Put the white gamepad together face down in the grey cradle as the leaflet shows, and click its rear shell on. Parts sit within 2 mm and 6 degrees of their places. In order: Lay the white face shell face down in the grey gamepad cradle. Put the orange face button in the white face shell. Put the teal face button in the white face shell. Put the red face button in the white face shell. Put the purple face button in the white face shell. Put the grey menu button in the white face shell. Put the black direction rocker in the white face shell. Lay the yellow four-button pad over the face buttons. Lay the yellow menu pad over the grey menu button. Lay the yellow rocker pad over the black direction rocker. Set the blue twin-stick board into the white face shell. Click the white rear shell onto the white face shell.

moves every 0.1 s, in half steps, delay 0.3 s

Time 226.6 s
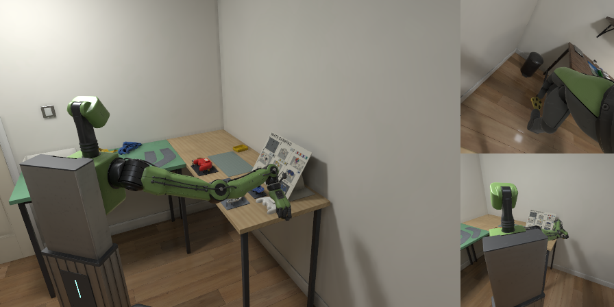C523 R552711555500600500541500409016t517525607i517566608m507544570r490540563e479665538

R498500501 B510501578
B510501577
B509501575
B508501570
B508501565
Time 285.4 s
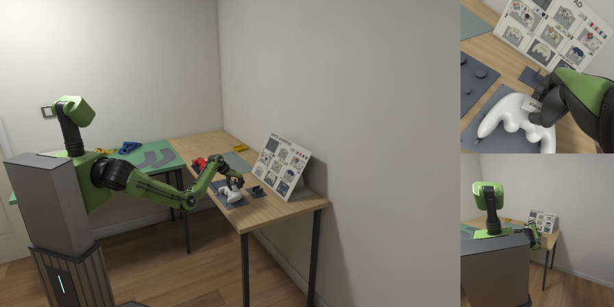C523 R498711626501600502593498538027t514525624i524565626m506567624r490543556e441687555

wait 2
R502544495t502516497i499490497m500496499
R502534495496500501500t502513498i499491498m500498499
R501524497t502510498i499493498
R501518497t502508499i499494499m500499500
R500512496t502506499m500500501
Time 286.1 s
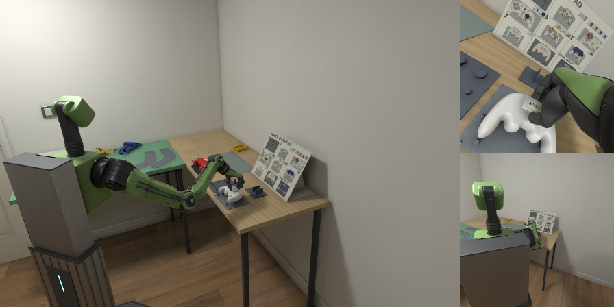C523 R498711626501600502593498538027t514525623i524566626m506567624r490543556e441687555

R500508496i500495499
R500506496498500501500t501505500r500500501
R500504496t501504500i500495499r500499502
R501504497m500500499
R501502497r500499502
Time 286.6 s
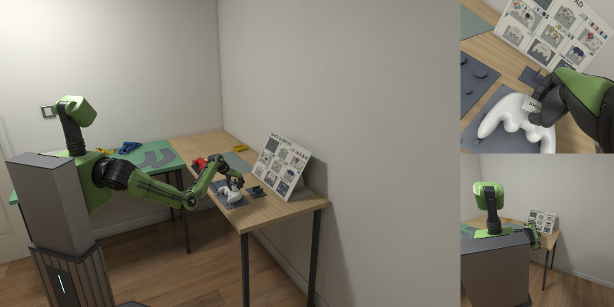C523 R498711626501600501593499538029t514524624i524566626m506568625r490543556e441688555

Rt500504499i499496499
Rr500500502
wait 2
R498502501501502502500
hold
R500502500501502502500
